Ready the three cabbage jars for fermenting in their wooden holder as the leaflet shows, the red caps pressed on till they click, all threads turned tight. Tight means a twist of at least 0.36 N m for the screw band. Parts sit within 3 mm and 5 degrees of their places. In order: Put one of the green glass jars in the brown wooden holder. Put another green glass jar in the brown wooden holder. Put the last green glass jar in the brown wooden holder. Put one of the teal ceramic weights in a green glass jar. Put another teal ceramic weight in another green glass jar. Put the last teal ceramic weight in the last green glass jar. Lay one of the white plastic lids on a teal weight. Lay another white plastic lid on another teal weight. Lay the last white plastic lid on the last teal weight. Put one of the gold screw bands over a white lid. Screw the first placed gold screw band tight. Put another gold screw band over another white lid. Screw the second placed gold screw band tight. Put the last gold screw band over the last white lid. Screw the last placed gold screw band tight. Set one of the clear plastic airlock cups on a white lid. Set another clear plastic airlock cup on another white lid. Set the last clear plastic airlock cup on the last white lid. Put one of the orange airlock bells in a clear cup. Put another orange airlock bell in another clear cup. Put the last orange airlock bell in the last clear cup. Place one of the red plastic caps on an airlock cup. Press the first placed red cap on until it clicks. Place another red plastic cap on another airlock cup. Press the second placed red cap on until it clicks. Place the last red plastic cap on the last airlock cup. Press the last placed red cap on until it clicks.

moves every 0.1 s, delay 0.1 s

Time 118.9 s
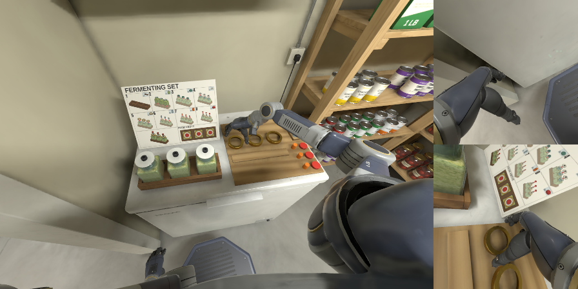C552 R524647373499600500413500550096t515491624i524603625m506602625r490540566l478539560e597588303 L433742249500600500524500403096t515512623i521394624m504394625r487393622l472396602e476629235 E486552

hold
hold
R499506499
R499513499
R499516500500499499500
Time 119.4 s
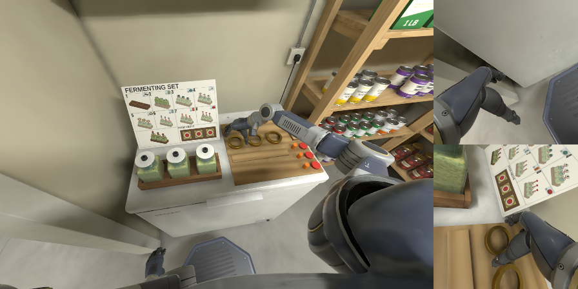C552 R524649373500600500413500550096t515491624i524603625m506602625r490540566l478539560e596589303 L433742249500600500524500403096t515512623i521394624m504394625r487393622l472396602e476629235 E486552

R500514500t500505500i500496500m500496500
R499508499t500513500i500488500m500488500
Rt500512500i500489500m500488500
Rt500503500i500499500m500498500
Rt501517501i499494501m500493500r500500498l500501498
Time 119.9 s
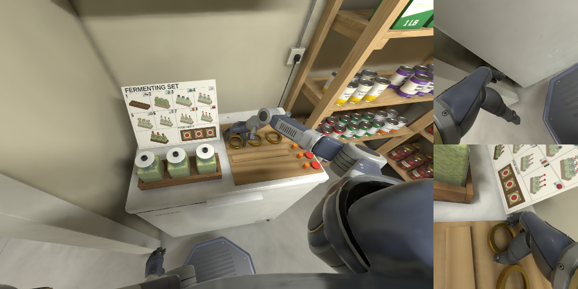C552 R524654374500600500413501549076t515501624i524592625m506592625r490540566l478539560e595592303 L433742249500600500524500403096t515512623i521394624m504394625r487393622l472396602e476629235 E486552

R500499499t502533498i499485500m500486498r500500497l501500497
R500498499t502542494i499479500m499479497r500500497l501501497
R498490498500499500500t502542493i499478500m499478497r500500497l501501497
R494481496500497500500t502542492i498478499m500478497r500500497
R485471491500492500500t502540493m500479497r500500497l500500498e500485509
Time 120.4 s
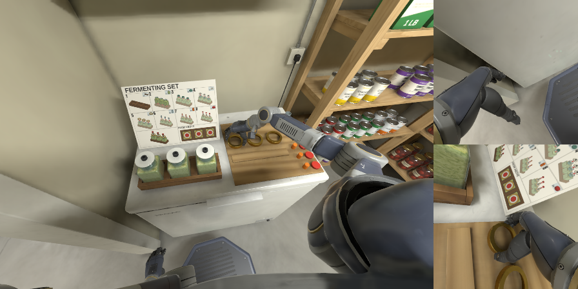C552 R524651373500600500412501548072t515505625i524592626m506592625r490540562l479540556e595591303 L433742249500600500524500403096t515512623i521394624m504394625r487393622l472396602e476629235 E486552

R475465486500486500500t502538494i498479499m500480497r500500497l500500498e496482514
R469462484500482500500t502536495i499481500m500482498l500500498e491482517
R468461484500481500500t502532496i499483500m500483498r500501498l500501498
R468461483500481500500t502530497i499485500m500485498r500501498l500501498
R468461483500481500500t502528497i499486500
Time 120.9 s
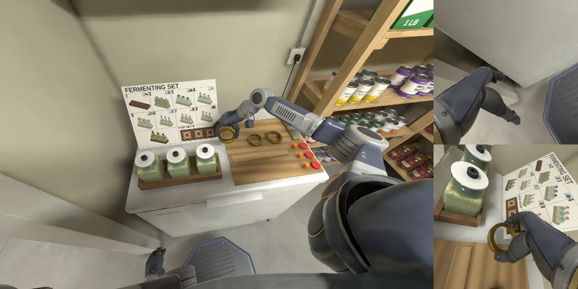C552 R510631366501600500402500520073t514504625i524592626m506592625r490541558l479541552e592582310 L433742249500600500524500403096t515512623i521394624m504394625r487393622l472396602e476629235 E486552

R467462482500481500500t502527498m500486499r499501499l500501499e479481520
R465465482500481500500t502526498i499487500m500487499e475482520
R462474480500481500500t502525498r500501499e471487519
R458485478499481500500t501524499i499488501m500488499r500502499e466491518
R455492477499482500500t501523499e463495516
